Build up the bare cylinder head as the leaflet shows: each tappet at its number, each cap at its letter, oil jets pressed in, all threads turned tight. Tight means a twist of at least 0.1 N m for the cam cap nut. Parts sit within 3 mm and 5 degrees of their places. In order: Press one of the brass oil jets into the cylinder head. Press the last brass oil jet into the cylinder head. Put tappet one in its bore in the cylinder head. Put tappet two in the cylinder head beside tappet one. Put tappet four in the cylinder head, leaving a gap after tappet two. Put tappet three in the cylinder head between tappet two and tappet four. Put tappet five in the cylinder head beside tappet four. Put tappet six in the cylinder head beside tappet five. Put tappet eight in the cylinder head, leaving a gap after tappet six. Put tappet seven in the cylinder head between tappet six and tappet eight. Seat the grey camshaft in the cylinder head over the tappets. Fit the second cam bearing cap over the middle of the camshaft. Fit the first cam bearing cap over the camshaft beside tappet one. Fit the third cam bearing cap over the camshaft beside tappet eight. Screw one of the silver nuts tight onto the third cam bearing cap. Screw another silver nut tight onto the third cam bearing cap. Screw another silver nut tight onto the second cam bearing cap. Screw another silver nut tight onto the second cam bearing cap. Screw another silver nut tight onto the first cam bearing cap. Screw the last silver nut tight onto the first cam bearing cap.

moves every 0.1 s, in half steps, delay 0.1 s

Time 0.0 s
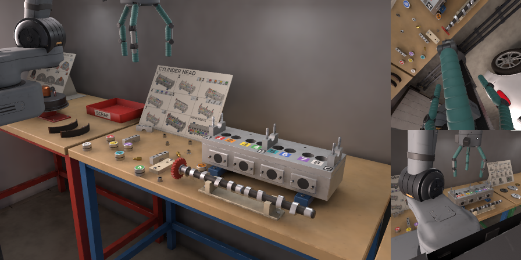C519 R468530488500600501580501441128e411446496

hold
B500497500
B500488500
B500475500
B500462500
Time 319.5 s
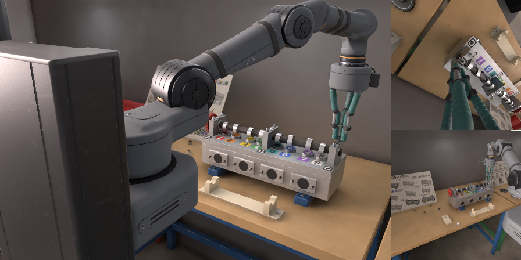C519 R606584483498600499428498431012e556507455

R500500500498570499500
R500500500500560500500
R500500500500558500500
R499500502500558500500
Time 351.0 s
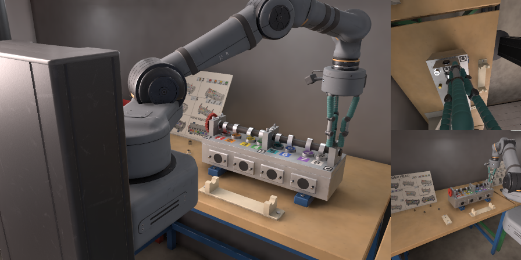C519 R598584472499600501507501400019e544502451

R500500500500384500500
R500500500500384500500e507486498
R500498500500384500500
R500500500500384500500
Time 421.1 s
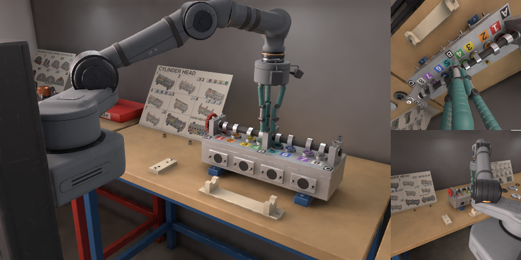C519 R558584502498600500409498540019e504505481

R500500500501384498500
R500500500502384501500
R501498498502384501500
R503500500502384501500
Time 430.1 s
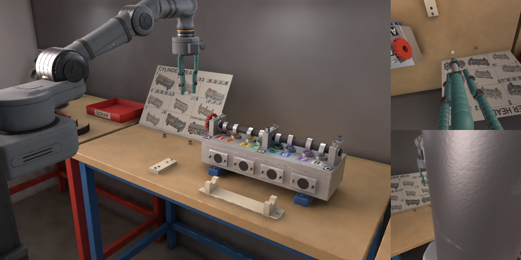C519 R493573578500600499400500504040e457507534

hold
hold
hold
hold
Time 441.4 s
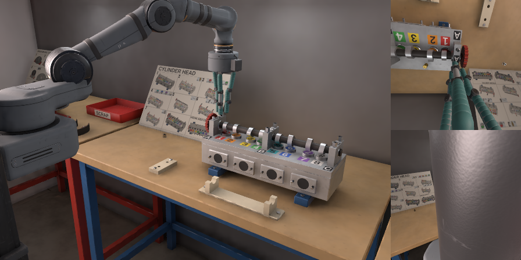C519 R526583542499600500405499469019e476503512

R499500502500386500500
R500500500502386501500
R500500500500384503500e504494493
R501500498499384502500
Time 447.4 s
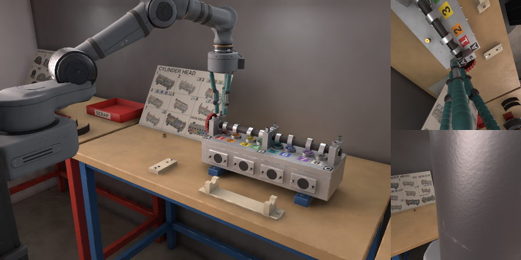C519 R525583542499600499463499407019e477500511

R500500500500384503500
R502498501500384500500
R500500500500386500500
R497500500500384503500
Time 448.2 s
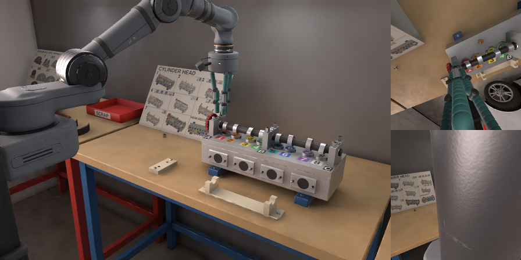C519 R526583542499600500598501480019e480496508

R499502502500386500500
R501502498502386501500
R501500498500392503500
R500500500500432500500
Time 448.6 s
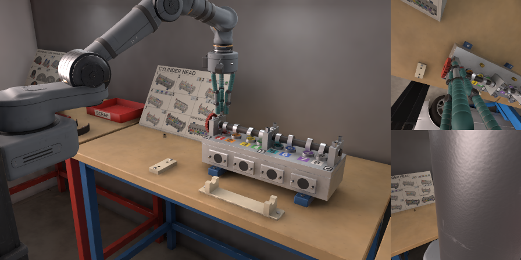C519 R526583542499600500579500561019e481496506

R499500502500476500500
hold
hold
R500500500500504500487
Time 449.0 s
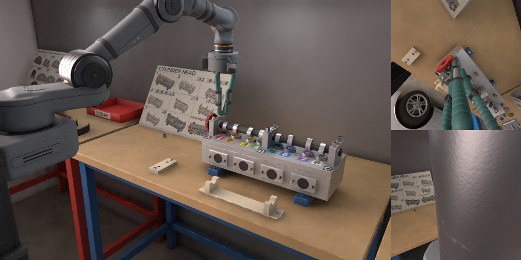C519 R526583542499600500556501583019e482496506

R500500500500512500500
R500500500500550500500
R500500500500592500500
R498500499500612500500
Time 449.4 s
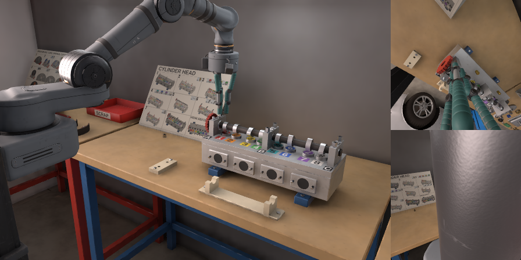C519 R526583542499600500569501572013e482496506

R498500499500616500500
R498500499500616500500
R498500499500614500500e490506515
R498500499500614500500
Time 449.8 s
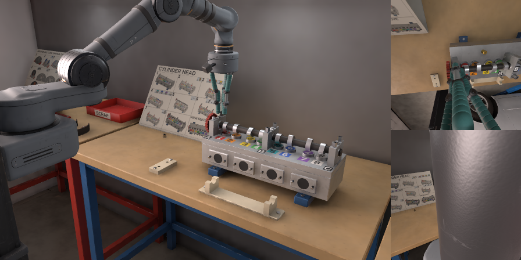C519 R526583542499600500600501494012e480496507

R498500499498614499500
R498500499500614500500
R498500499500616500500
R498500499500616500500
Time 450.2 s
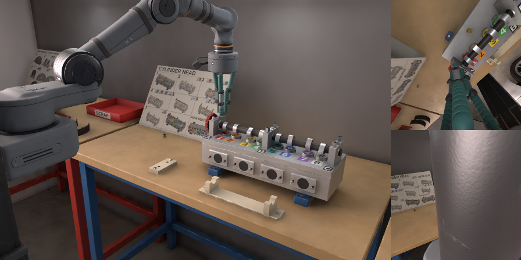C519 R526583542499600500561501421012e478497510

R498500499500614500500
R498500499500614500500
R498500499500614500500
R498500499500614500500
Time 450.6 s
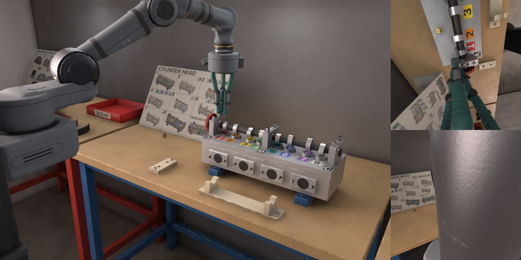C519 R526583542499600500479500402012e477499511

R498500499499614502500
R498500499499614502500
R498500499498616499500
R498500499498616499500
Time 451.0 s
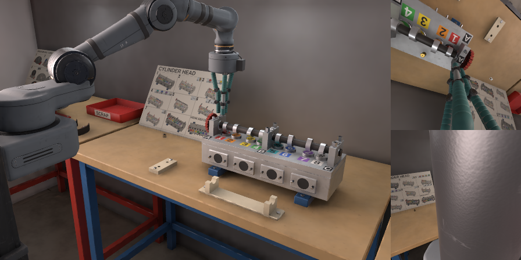C519 R526583542498600500412499453012e477502512

R498500499498614499500e494520508
R498500499500616500500
R497500497500614500500
R497500497498614499500
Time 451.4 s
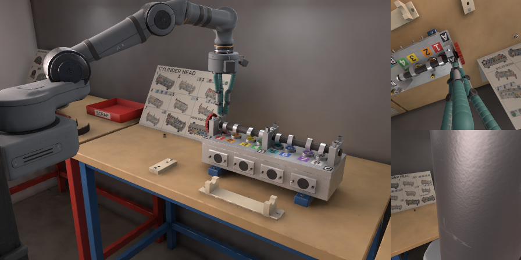C519 R526583542499600500407499537012e475506513

R497500497497608500510
R497500497499568502507
R498500499500518500500
R500500500500458500500
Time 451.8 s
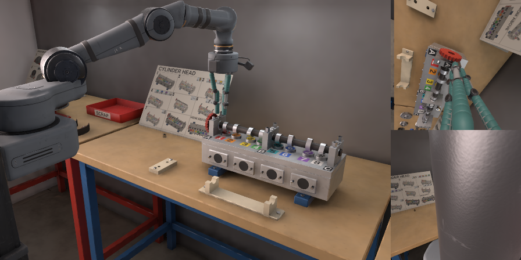C519 R526583542499600500455500589019e475509514

R500500503499408502500
R502500501500386500500e504486498
R503500497500384500500
R500496500500384500500
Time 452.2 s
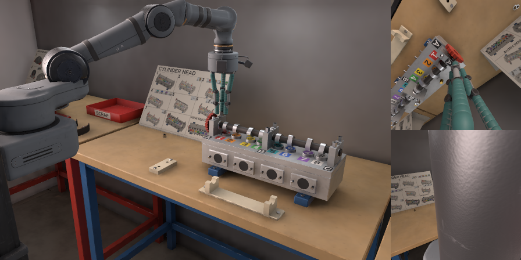C519 R526583542499600500415499553019e475507514

R499498502502384501500
R500500500502384501500
R503500500500384500500
R500500500500386500500
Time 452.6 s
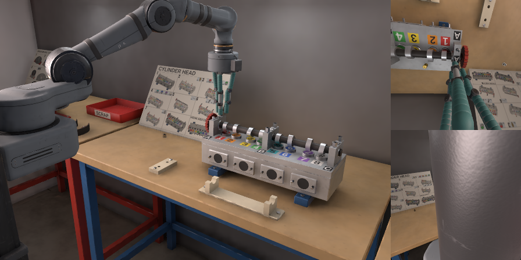C519 R526583542499600500405499468019e476503512

R500500500502384501500
R500500500502384501500
R501498498500384500500
R500500500499384502500
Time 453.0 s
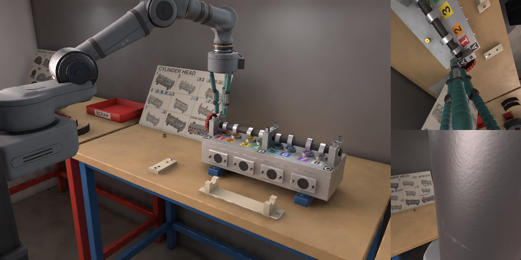C519 R526583542499600500463500407019e477499511

R500500500499386502500
R500500500502384501500
R500500500502386501500
R500500500502384501500
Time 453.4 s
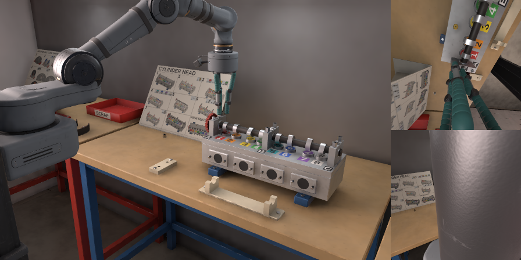C519 R526583542499600500547500412019e478497509

R500500500499384502500
R500500500500384500500
R500500500502386501500
R500500500502384501500
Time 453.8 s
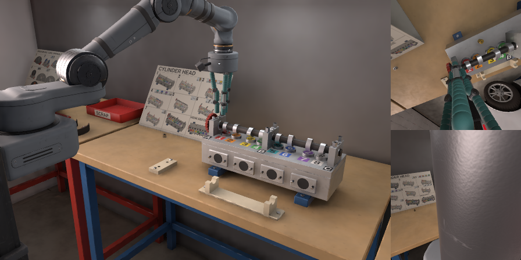C519 R526583542500600500598500480019e480496508

R500500500500384500500
R500502500500384500500
R500502500499394502500
R500500500499432502500
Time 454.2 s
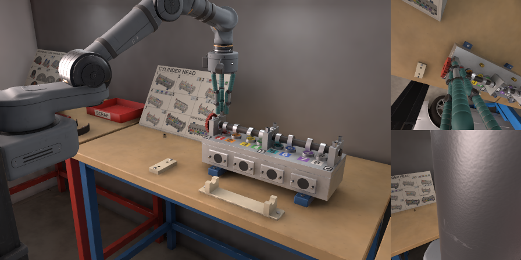C519 R526583542499600500579500562019e481495506

R500500500500476500500
hold
hold
R500500500500504500487
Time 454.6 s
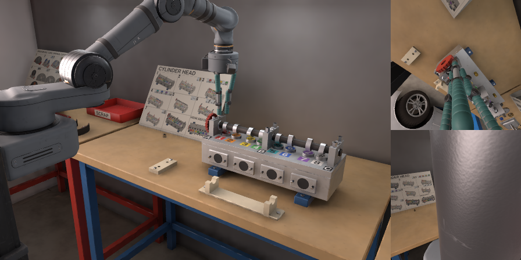C519 R526583542499600500556501583019e482496505

R502500501500514500500
R500500500500552500500
R498500499500592500500
R498500499500610500500e490500512
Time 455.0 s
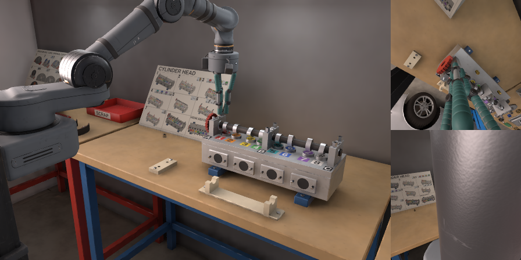C519 R526583542499600500570501571013e482496506

R498500499500614500500
R498500499500616500500
R498500499500614500500
R498500499500614500500
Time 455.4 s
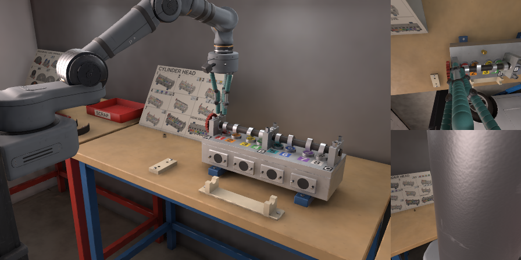C519 R526583542499600500600501494012e480496508

R498500499500616500500
R498500499500616500500
R498500499500616500500
R498500499499616502500
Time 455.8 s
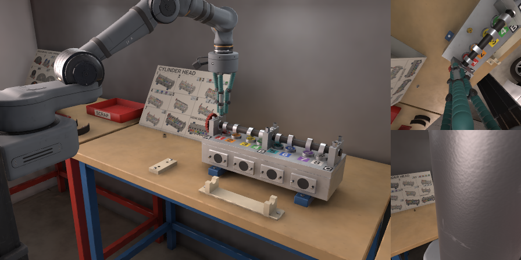C519 R526583542499600500561501421012e478497509

R498500499499614502500
R498500499498614499500
R498500499498614499500
R498500499498614499500
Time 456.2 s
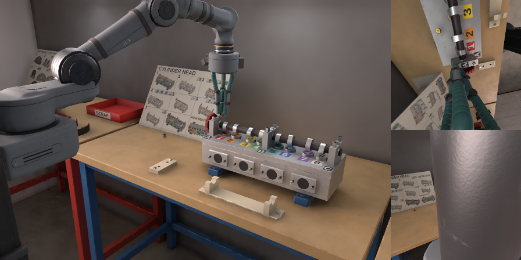C519 R526583542499600500479500402012e478499511

R498500499500616500500
R498500499500616500500
R498500499498616499500e491518508
R498500499498616499500
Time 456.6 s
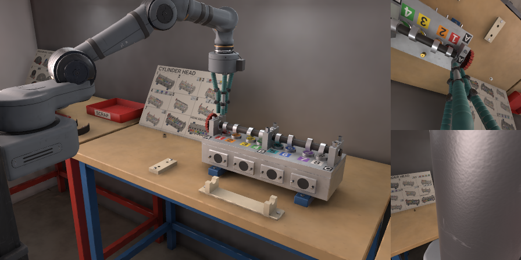C519 R526583542499600500412499453012e477502512

R498500499498614499500
R498500499500614500500
R497500497500614500500
R497500497498614499500
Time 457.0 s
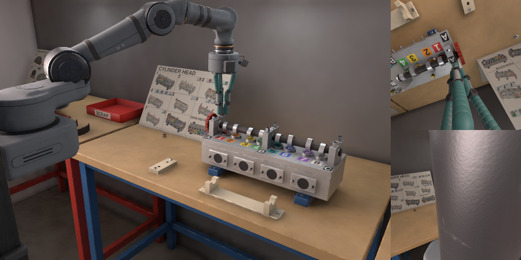C519 R526583542499600500407499537012e475506513

R497500497497608500510
R497500497499570502507e502520504
R498500499500520500500
R499500502500456500500
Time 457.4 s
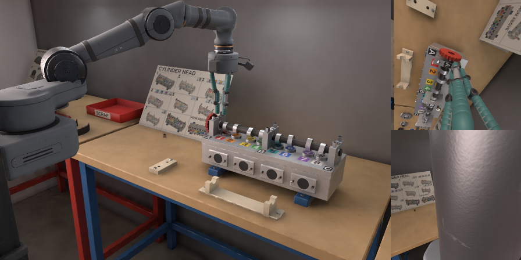C519 R526583542499600500455500589018e475509514

R499500502499408502500
R501500498499386502500
R504500495500384500500
R503498500502384501500
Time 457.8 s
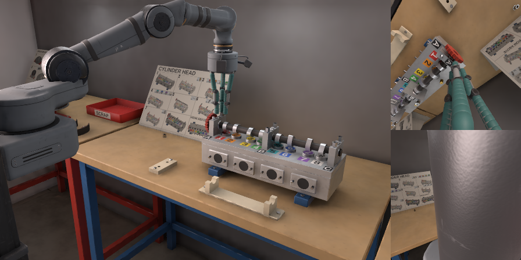C519 R525583542499600499415499553019e475507514

R499498502502384501500
R500500500502384501500
R502498501500384500500
R502498501500384500500
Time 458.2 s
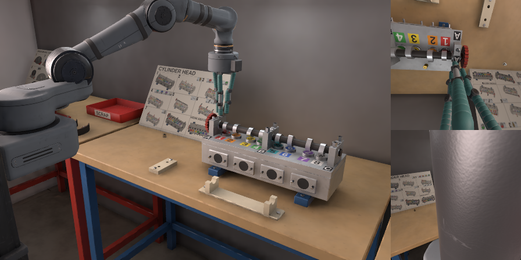C519 R525583542499600499405499469019e476502512

R500500500502386501500
R500500500502384501500
R500500500502384501500
R500500500502384501500e504496495
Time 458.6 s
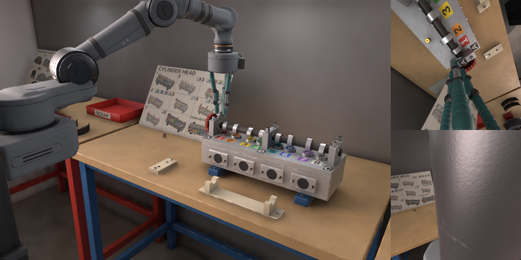C519 R526583542499600500463499407019e477499511

R500500500500384500500
R499500502500386500500
R500500500499384502500
R501500498499384502500
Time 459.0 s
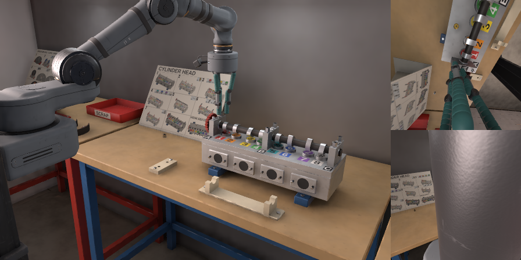C519 R525583542500600500547500412019e478497510

R501500498502386501500
R500500500502384501500
R500500500500386500500
R499500502500384500500
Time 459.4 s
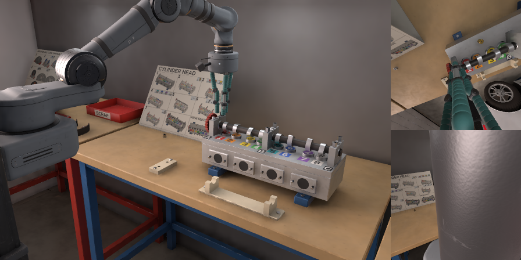C519 R526583542499600500598501479019e480496508

R500500500499384502500
R500500500499386502500
R500502500502392501500
R500502500502432501500
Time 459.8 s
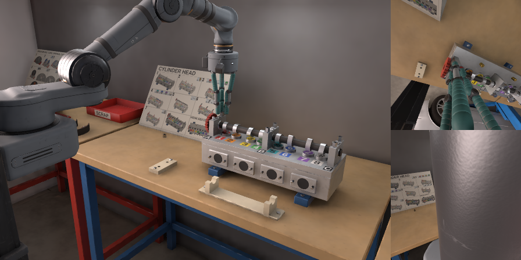C519 R526583542499600500579501561019e481496507

R500500500500476500500
hold
hold
R500500500500504500487
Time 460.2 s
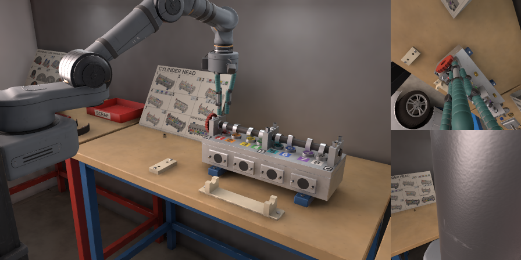C519 R526583542499600500556500583019e482496506

R501500498500512500500
R500500500500552500500
R498500499500592500500
R498500499500612500500
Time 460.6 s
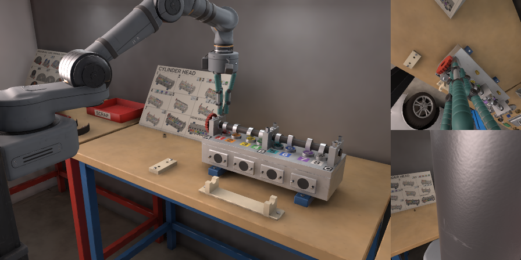C519 R526583542499600500570501572013e481496506

R498500499500614500500
R498500499500614500500
R498500499500614500500
R498500499500616500500
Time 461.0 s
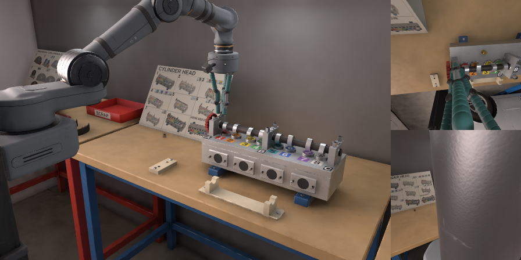C519 R526583542499600500600501495012e480496507

R498500499500616500500
R498500499500614500500
R498500499500614500500
R498500499500616500500
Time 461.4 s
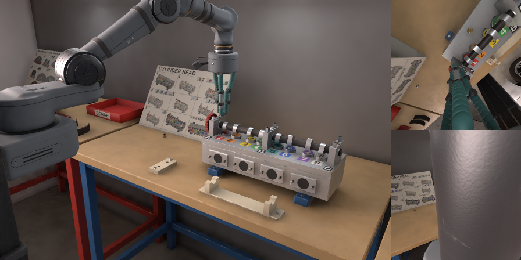C519 R526583542499600500562501421012e479497509

R498500499500616500500e490514512
R498500499500614500500
R498500499498614499500
R498500499498616499500
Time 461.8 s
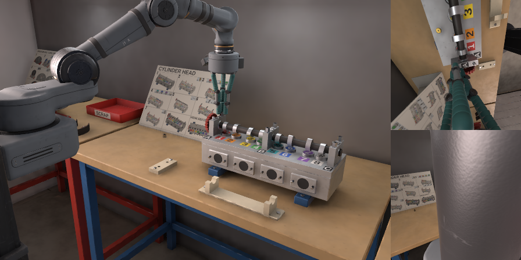C519 R526583542499600500480500402012e477499511

R498500499500610500500
R498500499500590500500
R498500499500570500500
R498500499497560500500
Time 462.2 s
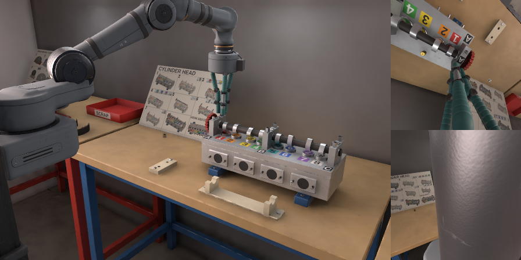C519 R526583542499600500416499445012e476502512

R498500499497558500500
R498500499500558500500
R498500499500556500500
R500500500500496500500
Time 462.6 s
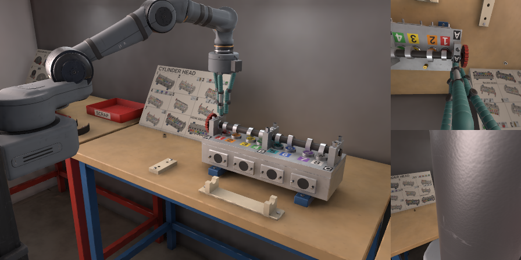C519 R526583542499600500401499486012e476503513

hold
R500500500500486500500
hold
hold
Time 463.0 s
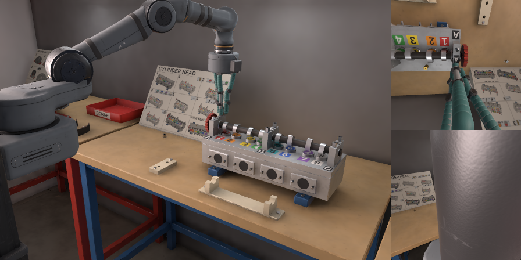C519 R526583542499600500401499485012e476503513

R500500500500500500510
R500498500500500500506
hold
hold
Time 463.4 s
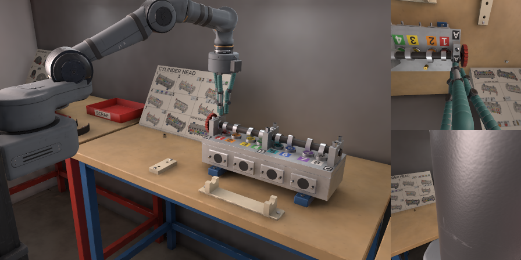C519 R526583542499600500401499485016e476503513

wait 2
R498498499
R498490499
R497482503500500500522
R478482529
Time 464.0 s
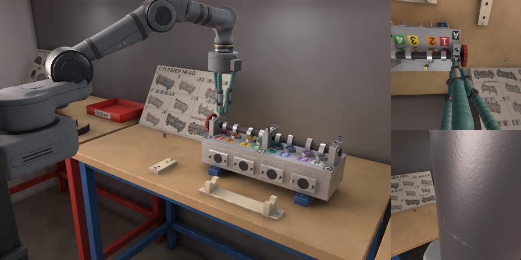C519 R526582542499600500401499485018e476503512

R451486561
R426490590
R416496599
R414502600
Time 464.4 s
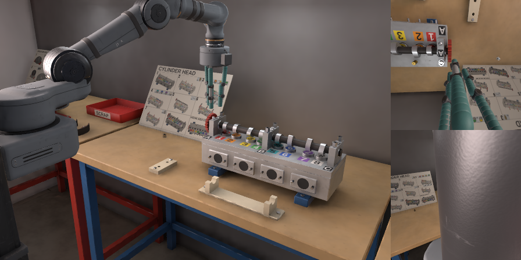C519 R516579553499600500401499485037e470501519

R420502597
R433502582501500498500
R448502561
R471500533
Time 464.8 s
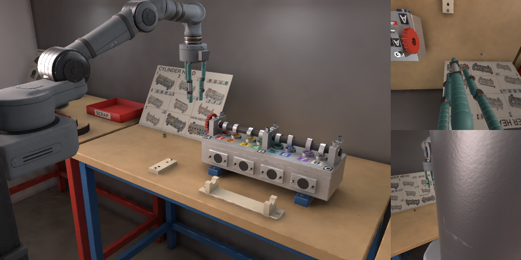C519 R499579574500600499401499485040e460504530

hold
R503500500
hold
hold
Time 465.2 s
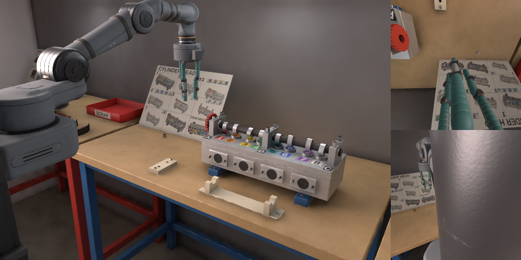C519 R495579578500600500401500485040e458506533

B500507500
B500520500
B500536500
B500548500
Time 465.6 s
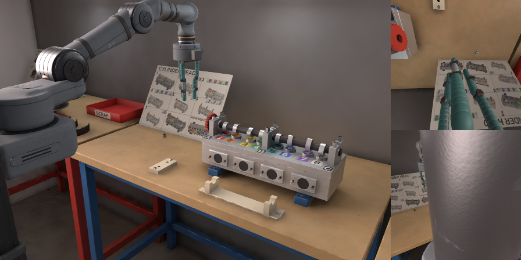C519 R493579579499600500401499485040e455506534

B500554500
B500553499
B501546499
B501533500
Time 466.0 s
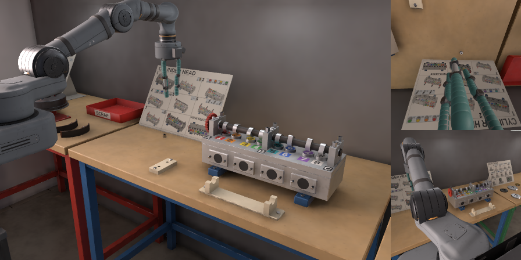C519 R474579593500600500401500484040e437506547

B500517500
hold
hold
hold
